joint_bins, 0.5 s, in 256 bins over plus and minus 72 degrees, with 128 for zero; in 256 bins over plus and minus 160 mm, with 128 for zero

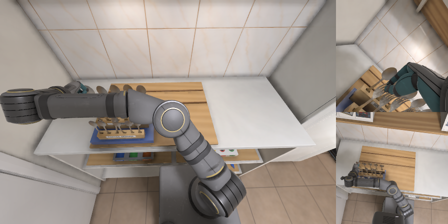R joints -36 49 75 62 78 -102 -91, 359 455 230, 30 -2 -95, 95 -6 30, 0, tips 12 32 105, 14 45 106, 5 37 59. Torso joints 452. Base. Head -2 53. Camera 13 157 595, 60 -2 -80, -3 -100 0

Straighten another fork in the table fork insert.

129 126 127 133 126 128 132 0 128 128 128 128 128 128 128 128 128 128 128 128 128 128 128
